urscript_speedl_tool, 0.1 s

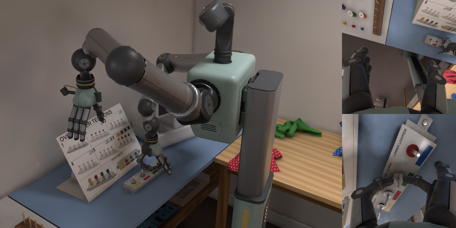R -73 1018 1539, -1 100 0, 100 1 -9, 18, tips 0 -20 129, 23 82 143, 0 15 130, -23 88 141. L -268 619 1195, 0 100 0, 40 0 92, 126, tips 0 76 145, 23 -74 147, 0 -74 147, -23 -74 147. Base. Camera 1047, 1 43 90, 100 -2 0

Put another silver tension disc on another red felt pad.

speedl(in_tool([0.000, 0.000, 0.000, 0.00, 0.00, 0.00]), a=5) # right
rq_move(249) # right
set_thumb([0.000, -0.014, 0.004]) # right
set_index([0.000, 0.000, 0.000]) # right
set_middle([0.000, 0.026, 0.016]) # right
set_ring([0.000, -0.016, 0.011]) # right
speedl(in_tool([0.000, 0.000, 0.000, 0.00, 0.00, 0.00]), a=5) # left
rq_move(0) # left
set_thumb([0.000, 0.000, 0.000]) # left
set_index([0.000, 0.000, 0.000]) # left
set_middle([0.000, 0.000, 0.000]) # left
set_ring([0.000, 0.000, 0.000]) # left
set_base([0.000, 0.000, 0.00])
